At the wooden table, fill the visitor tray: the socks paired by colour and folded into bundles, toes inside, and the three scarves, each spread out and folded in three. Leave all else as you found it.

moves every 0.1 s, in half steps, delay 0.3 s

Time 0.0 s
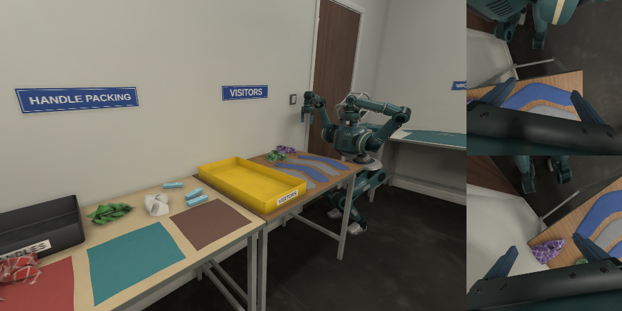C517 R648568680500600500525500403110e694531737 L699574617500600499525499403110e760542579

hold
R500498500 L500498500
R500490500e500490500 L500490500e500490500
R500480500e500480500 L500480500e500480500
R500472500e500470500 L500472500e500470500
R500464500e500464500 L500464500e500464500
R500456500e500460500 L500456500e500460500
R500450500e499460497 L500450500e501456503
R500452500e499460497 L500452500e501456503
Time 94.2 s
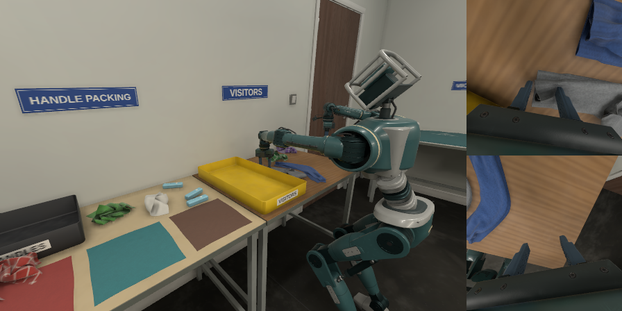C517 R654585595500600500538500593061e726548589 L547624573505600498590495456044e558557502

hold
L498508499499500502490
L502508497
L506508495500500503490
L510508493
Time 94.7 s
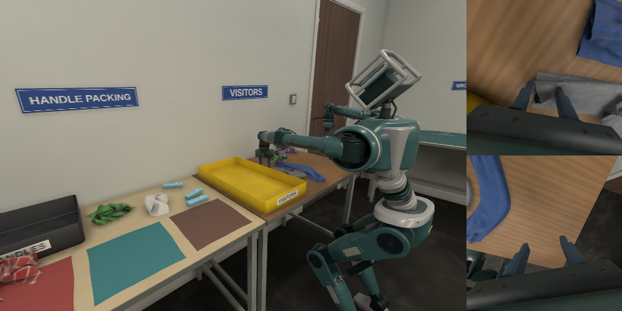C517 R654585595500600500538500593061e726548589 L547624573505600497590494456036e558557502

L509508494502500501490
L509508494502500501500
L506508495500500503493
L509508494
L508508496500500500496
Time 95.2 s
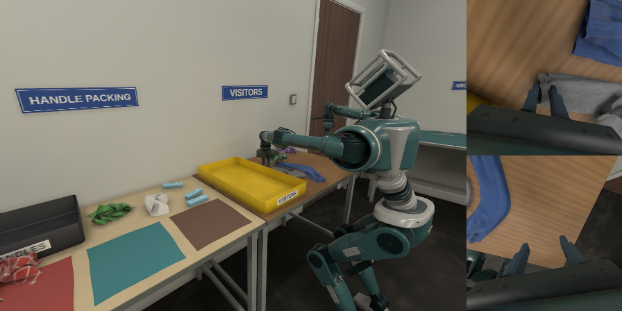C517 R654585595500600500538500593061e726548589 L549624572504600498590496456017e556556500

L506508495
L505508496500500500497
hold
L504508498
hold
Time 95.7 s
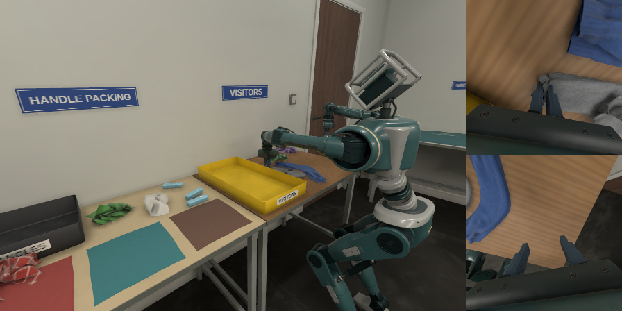C517 R654585595500600500538500593061e726548589 L550624571503600499590496456006e555555499

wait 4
L506484495500502500500e495482494
L510460493500502503500e491468488
L510448493502502504500e491462488
L513450492502504504500
L517452490502506507500
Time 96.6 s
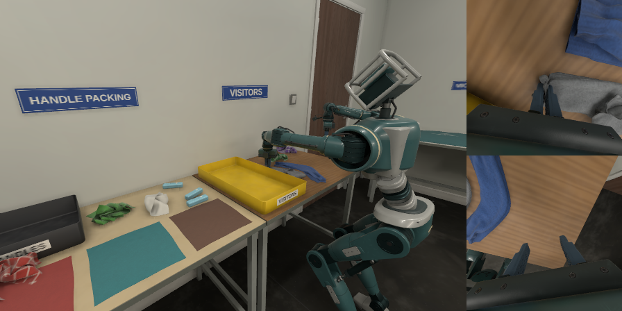C517 R654585595500600500538500593061e726548589 L551621571503600499590497456006e554552498

L524456488504506508500
L528460486506508509500
L532464484507512510500
L535470483507512510500
L536476482507512510500
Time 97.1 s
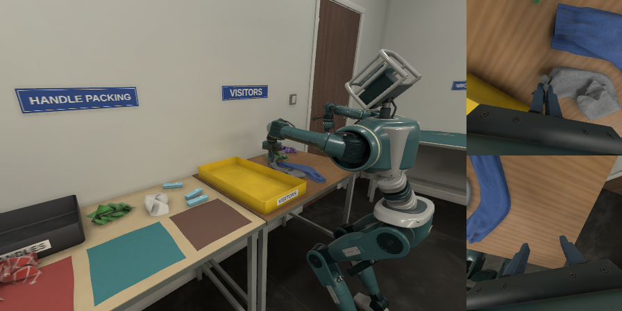C517 R654585595500600500538500593061e726548589 L557608568496600502587504451006e551542493

L537482480506512512500
L537484480507512510500
L537486480508512509500
L538490476507512510500
L538494473507512510500
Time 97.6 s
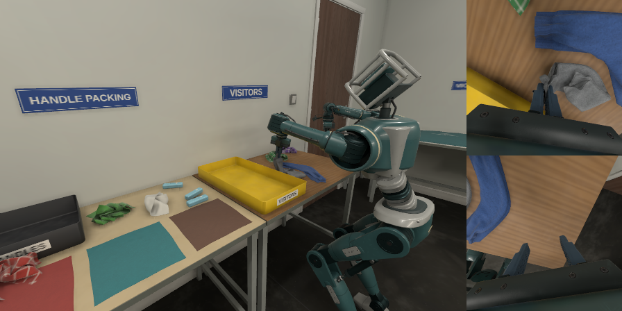C517 R654585595500600500538500593061e726548589 L567601564486599510580517443006e550535489

L537498470510512510500
L536504465513514512500
L537514457514516515500
L536524455516516515500e500488490
L535532456516516515500
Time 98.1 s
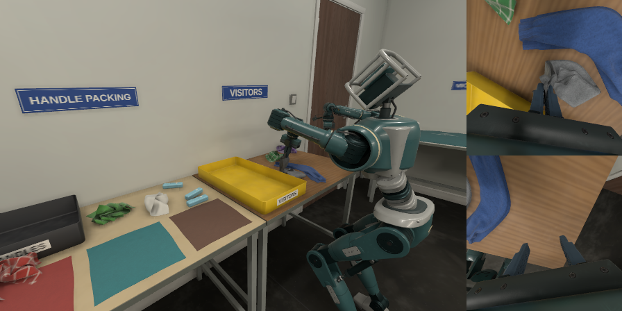C517 R654585595500600500538500593061e726548589 L577599557478595521570530436006e549530485

L529538462515514514500
L523542465514512511500
L518546469514512511500
L518546473513510510500
L512528484508506506500
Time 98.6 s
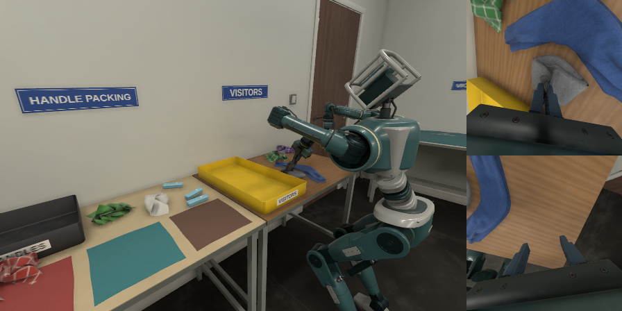C517 R654585595500600500538500593061e726548589 L587608545468586540554551433006e549530485

L504510495
hold
hold
hold
hold
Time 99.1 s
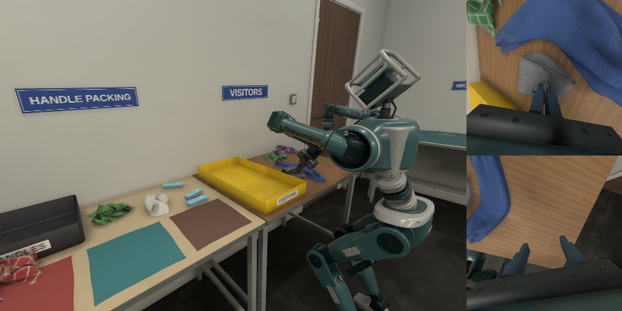C517 R654585595500600500538500593061e726548589 L590615541466582547548558434006e549534488

L505508494500502500500
L511516488
L510514490500502500500
L508510493500502500500
hold
L501502498500502500510
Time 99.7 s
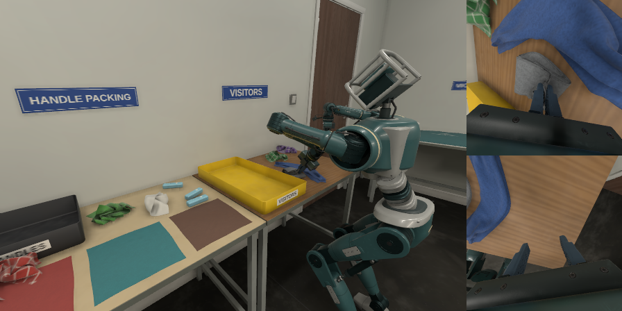C517 R654585595500600500538500593061e726548589 L591617539467582547547557433006e549536489

hold
L500500500500500500500
hold
L500500500500500500509
hold
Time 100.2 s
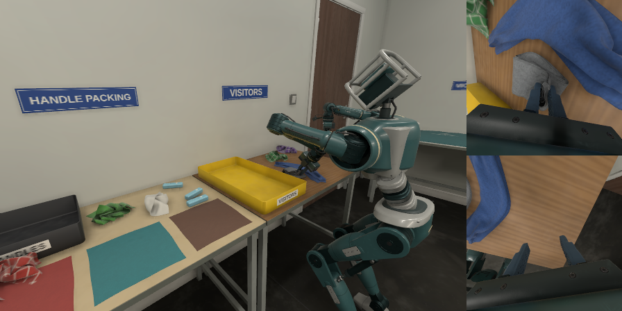C517 R654585595500600500538500593061e726548589 L592618539467582547546557433016e549537489

L500498500
hold
L501498498500500500506
L506492492497500498500
L514480485495502496504
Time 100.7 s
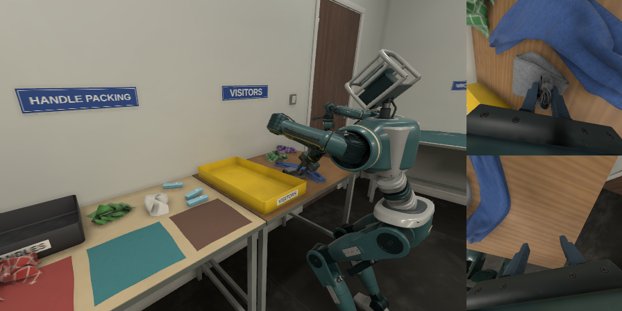C517 R654585595500600500538500593061e726548589 L592618539467582547546557433029e549537489

L520468477491504496500e503468490
L523462472489506494500e504462485
L517474480494504495500
L506492492497502498500
hold
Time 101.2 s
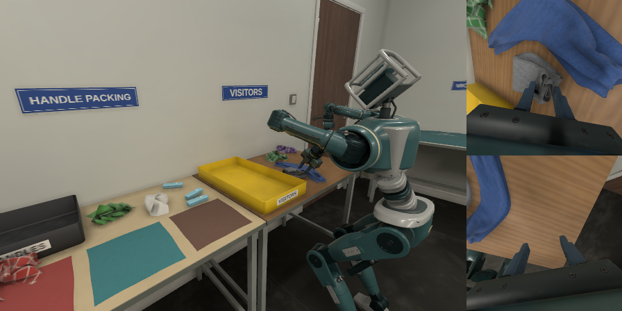C517 R654585595500600500538500593061e726548589 L596611534472586543547552428035e550531486

hold
hold
L515494494489504494506
L531488485478508489510
L540488483475512486500
L543492482475512486506
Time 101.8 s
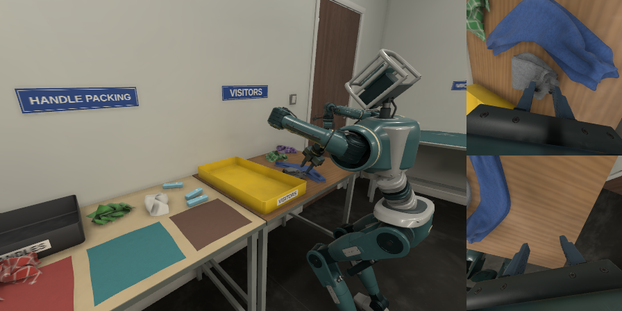C517 R654585595500600500538500593061e726548589 L597610533474587541547549426035e550529486

L543496482477512488500
L543500482477514490504
L543510482477514490500
L546518485479514492505
L549532484480516493500
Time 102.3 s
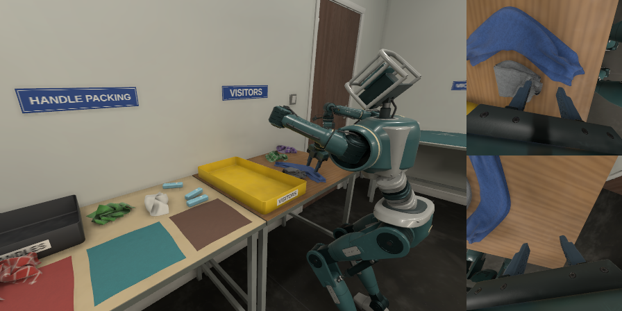C517 R654585595500600500538500593061e726548589 L609608529489597522543525413054e552529488

L548538486483516492500
L529526492491510496500
hold
hold
L500500500
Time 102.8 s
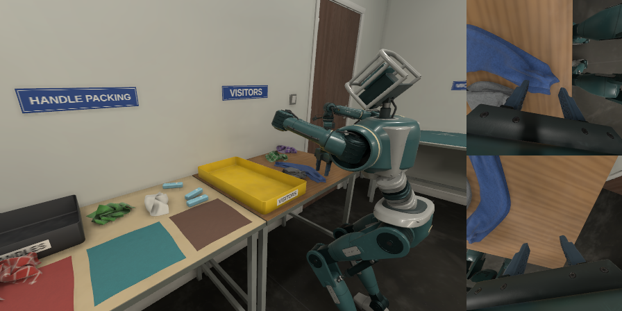C517 R654585595500600500538500593061e726548589 L621615525498600505531506405060e557535498

L500502500e503494500
L501512498500498500500
L502524497498496499503
L502528497
L501528498500498500500
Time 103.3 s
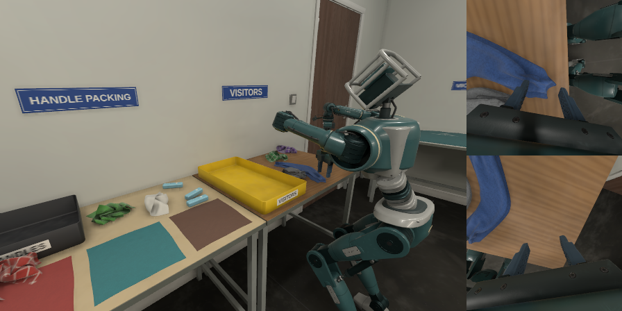C517 R654585595500600500538500593061e726548589 L622616525498600505530506405060e558535498

L504530498500496500500
L504528498
L501516498
hold
hold
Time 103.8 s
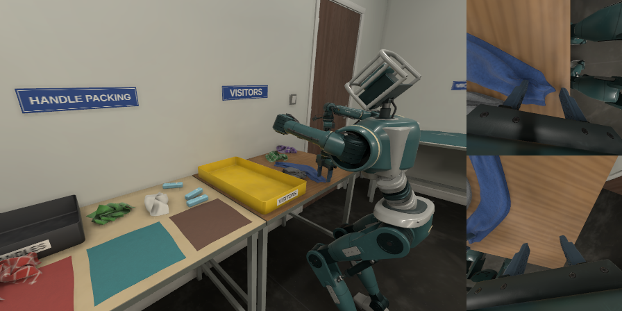C517 R654585595500600500538500593061e726548589 L623624524498600505534505406063e558540501

L498506503498500499486
L494506511497500500474
L495506514
L496506512496500499477
L497508508
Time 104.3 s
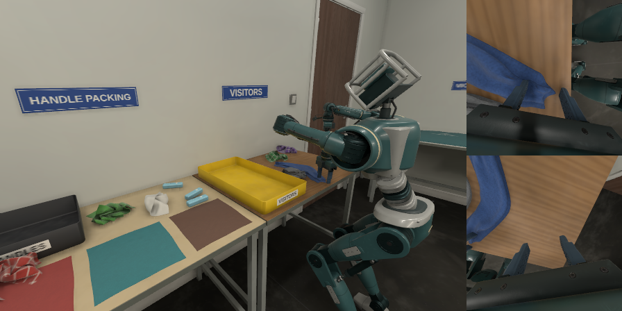C517 R654585595500600500538500593061e726548589 L622624525498600506534506406054e558540501

L497508508497500498490
L497508508498500499490
L497508508497500500490
L498508506
L499508504496500499495
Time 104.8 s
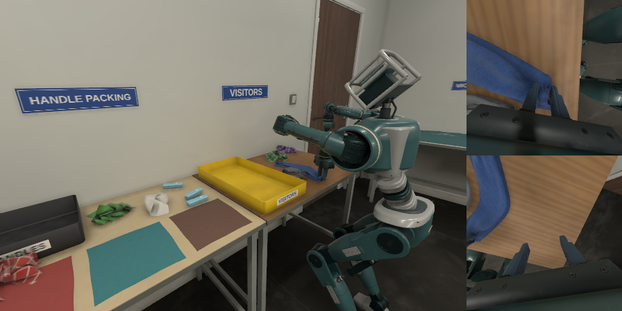C517 R654585595500600500538500593061e726548589 L621624529498600505534505406018e558541500

L498508506
L498508503498500499497
L498508503
hold
hold
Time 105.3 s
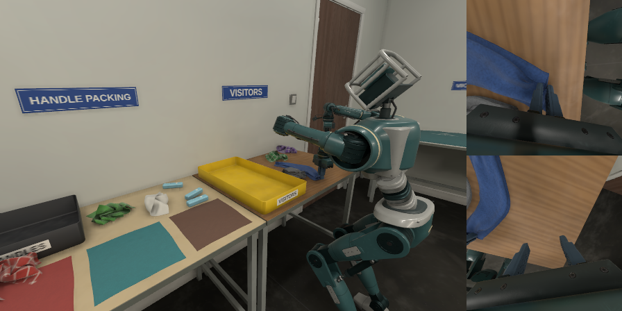C517 R654585595500600500538500593061e726548589 L620624531498600504534504406005e558541501

hold
L499508502500500500490
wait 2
L498490506497502500500
L497472510496504499500
L498462513496502499500
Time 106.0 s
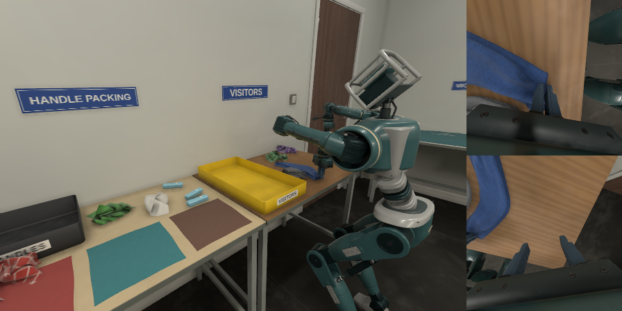C517 R654585595500600500538500593061e726548589 L620624531499600504534504406005e558541501

L500460517494502498500
L496460525490502497500
L495462534486500495500
L496466539484500495500
L496472542481500496500
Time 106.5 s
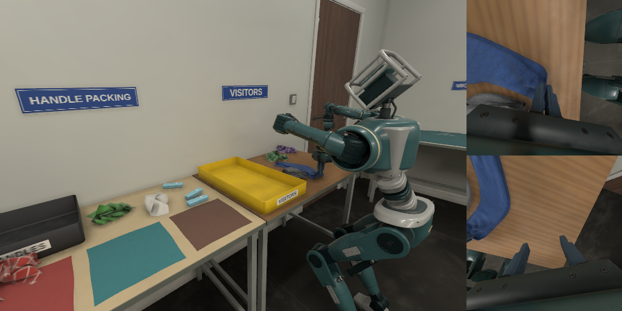C517 R654585595500600500538500593061e726548589 L620615534500600499532499405004e558538500

L497478545480500493500
L493486547480498493500
L491492546481498496500
L491496548481498496500
L490502547480498493500
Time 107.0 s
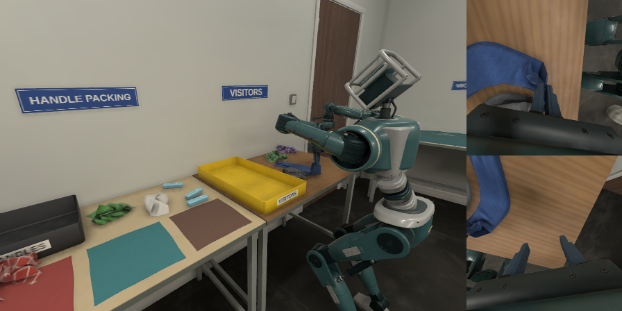C517 R654585595500600500538500593061e726548589 L618607547507598480532479408004e563540505

L487508548479498492500
L487516548478498493500
L487520545479498494500
L486526542482498494500
L487532538484498495500
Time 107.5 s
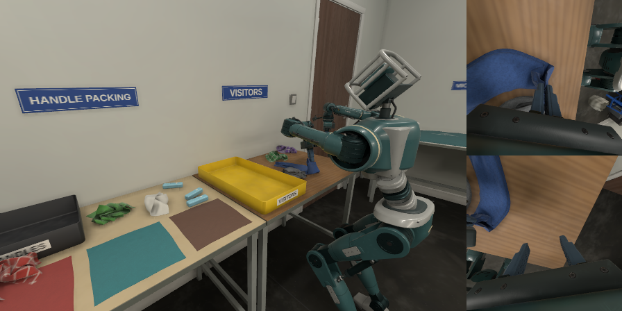C517 R654585595500600500538500593061e726548589 L614607558514592464532461413004e575548514

L489534532485500496500
L494526518491500498500
L498512506
hold
L498500499500500500500
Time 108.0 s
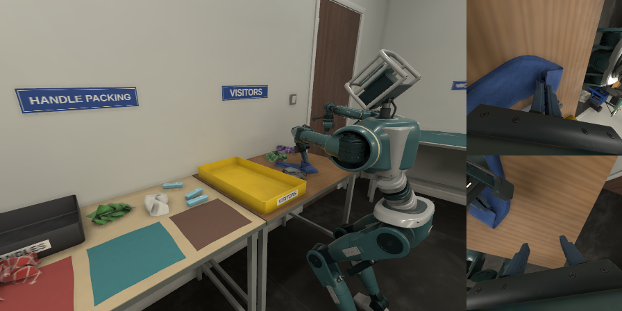C517 R654585595500600500538500593061e726548589 L611615568520584449530445422004e597560522

L500500500
hold
hold
L498508503508500503500
L497514508515500506500
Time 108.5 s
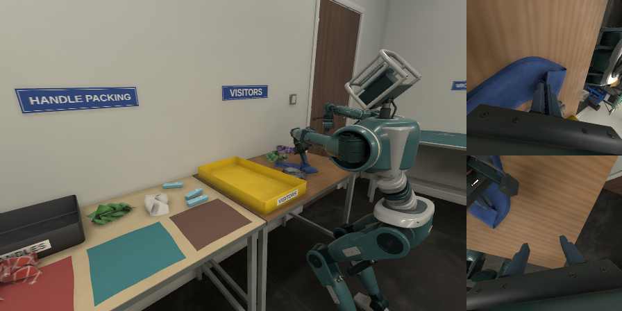C517 R654585595500600500538500593061e726548589 L611615568519584449530446422004e598560522

L497514508518500506500e450494490
L498512506516500505500
L498508506513500502500
L499504504509500502510
L500502503504500501503
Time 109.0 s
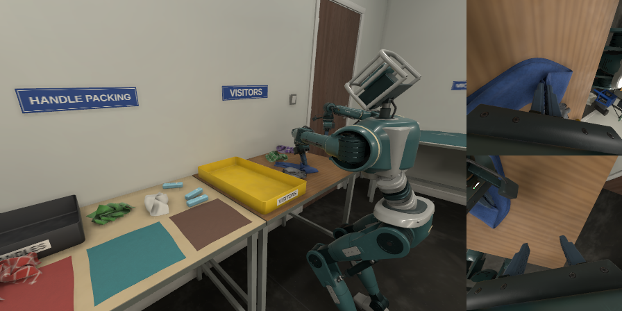C517 R654585595500600500538500593061e726548589 L610618570515589458532455416004e588559520

L499500502502500501507
L498500499502500501500
L498500499502500501517
hold
L499496502503498500506
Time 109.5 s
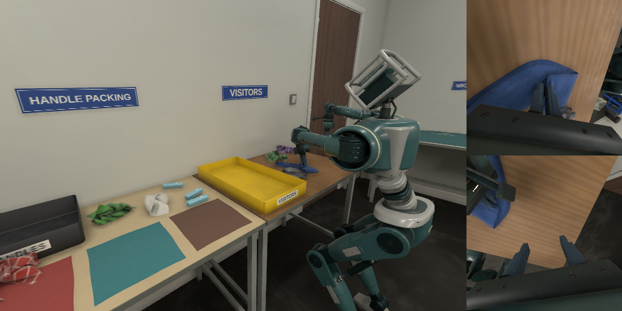C517 R654585595500600500538500593061e726548589 L610619570514592463533461414013e585558519

L496484505508496503500
L488470509514492505504
L482454511520484507500
L478446513523482510500
L486462509515488506500
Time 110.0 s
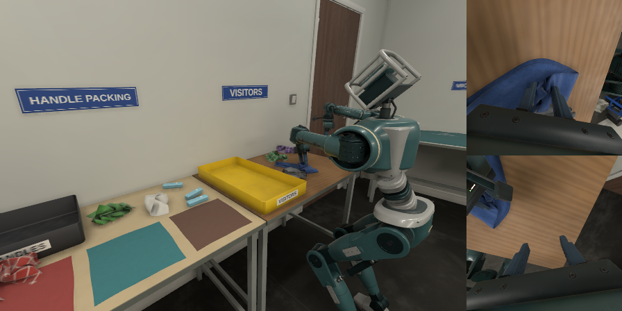C517 R654585595500600500538500593061e726548589 L609617571512594468535466413034e581554517

hold
L500500500
hold
hold
hold
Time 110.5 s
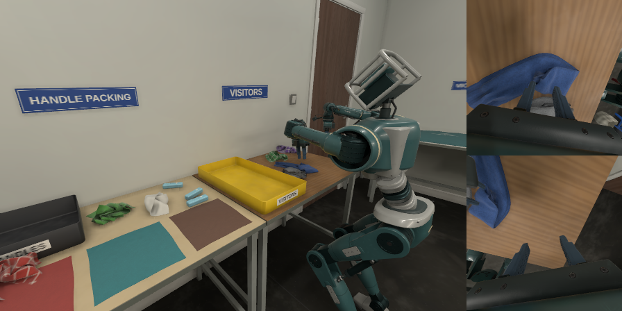C517 R654585595500600500538500593061e726548589 L606608573510598481546479413035e575548514

hold
L497502500
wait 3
L484494511506490499505
L467490521512480497508
L459490525514476495500
L460492527512476497500
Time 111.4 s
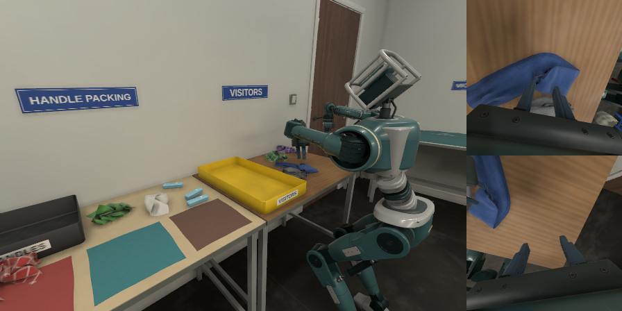C517 R654585595500600500538500593061e726548589 L605608573510598482546479414035e574548513

L460494527511476498500
L460496527511478498503
L460498527511478498500
L460500530510476497500
L460506530508476499500
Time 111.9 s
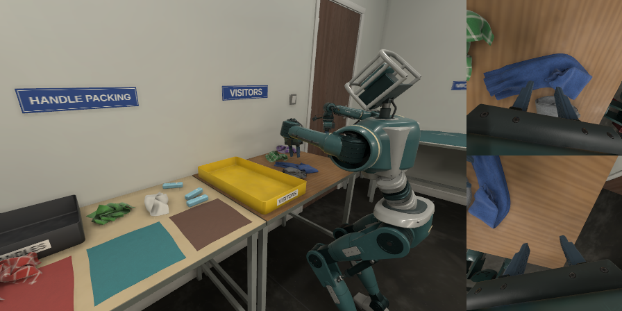C517 R654585595500600500538500593061e726548589 L594606580515599496564488424046e568548510

L458514529508476499500
L458524529508476499500
L457530531508476499500
L458536533506474499500
L462540531506476499500
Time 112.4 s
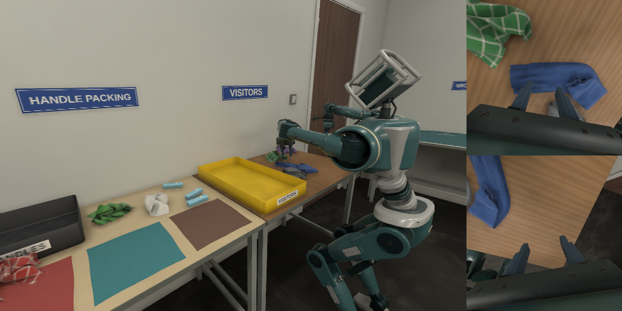C517 R654585595500600500538500593061e726548589 L582608588516598509579493440046e567550509

L478526519504486501500
L491508506
hold
L500500500500500500500
hold
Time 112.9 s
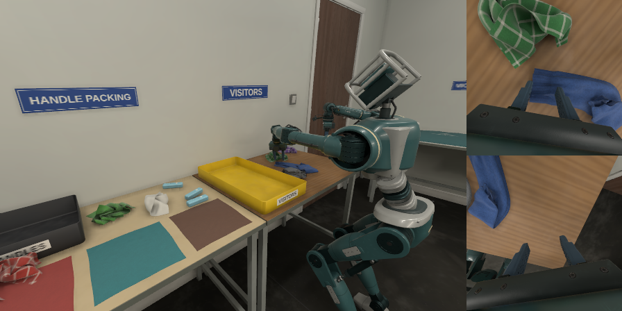C517 R654585595500600500538500593061e726548589 L573616594514598516589495455046e569555511

L502502501
L500512500
L497522500501500498500
L493528500
L493528500
L494528501503500500500
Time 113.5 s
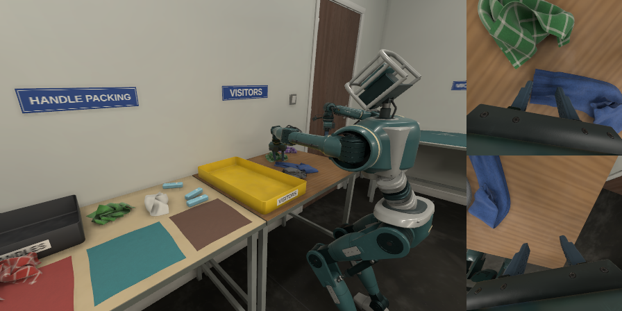C517 R654585595500600500538500593061e726548589 L572619594514598516589495455046e569557511

L497526500
L497516500
hold
hold
hold
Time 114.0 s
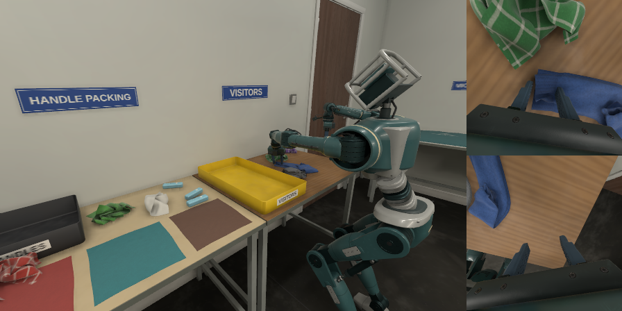C517 R654585595500600500538500593061e726548589 L572623594515597518589494455046e569560511

L502512497499500502489
L508512493500500503480
L510512493
L508512493500500503490
L506512495500500503490
L508512493499500502490
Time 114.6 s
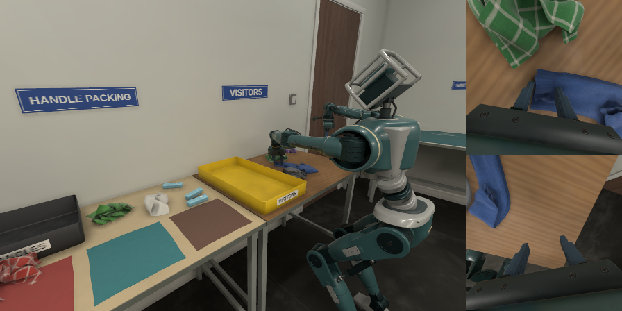C517 R654585595500600500538500593061e726548589 L573623593515597518589494455033e568560510

L508512493499500502490
L505514496500500503491
L502514497
L502514497499500502497
hold
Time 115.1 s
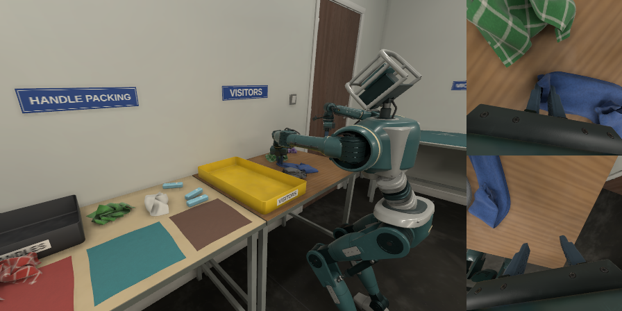C517 R654585595500600500538500593061e726548589 L575623592514597518589496455010e566559509

L502514497
hold
hold
L501514498497500500490
hold
hold
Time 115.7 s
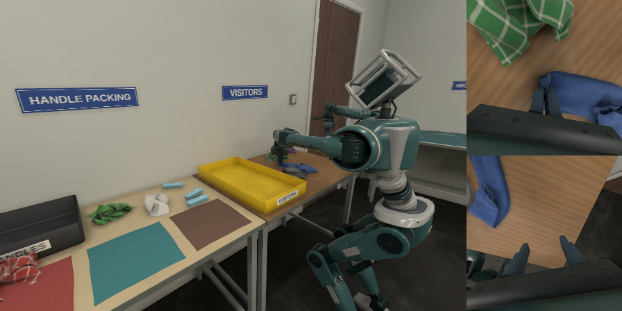C517 R654585595500600500538500593061e726548589 L576623592513597519589497455006e565558508

L501514498500500500500
hold
hold
hold
L504490495499500502500
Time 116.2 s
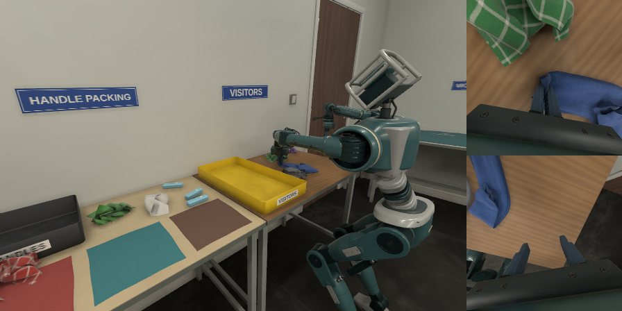C517 R654585595500600500538500593061e726548589 L576623592513597519589496455005e565558508

L510468493499500504500
L512454494500502507500
L513452492500502507500e498460499
L518456489500504507500
L522458487501506508500
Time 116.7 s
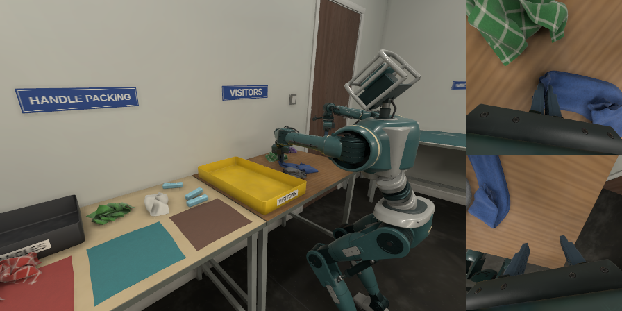C517 R654585595500600500538500593061e726548589 L578616591510598518589500454005e564554508

L528460486502506511500
L532464484502508514500
L535470483502510514500
L534476481503510512500
L536480479503510512500
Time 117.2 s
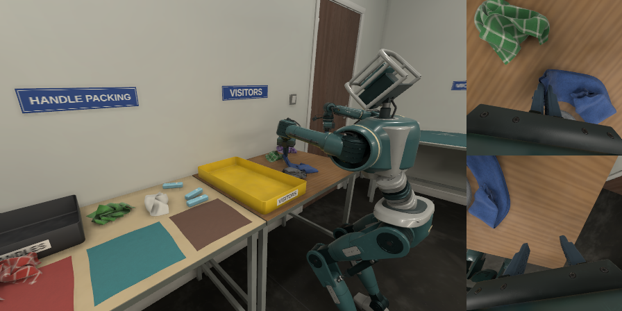C517 R654585595500600500538500593061e726548589 L585606588502598519586508450005e564544506

L534484481503510512500
L537488480503510512500
L537490477505510514500
L538494473505512514500
L537496470506512515500
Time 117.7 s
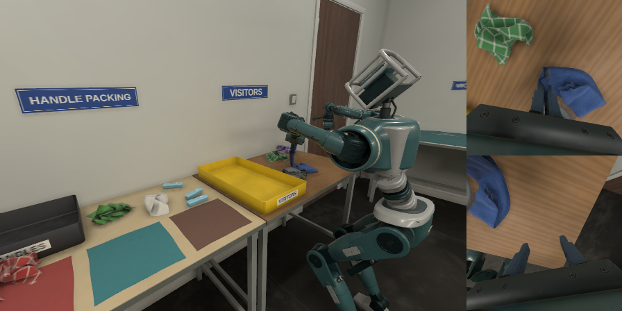C517 R654585595500600500538500593061e726548589 L596600582491597523579521442005e565536505

L538506466508512516500
L537516460510514520500
L537526457512514521500e520474503
L535532456513514520500
L531540458513514520500
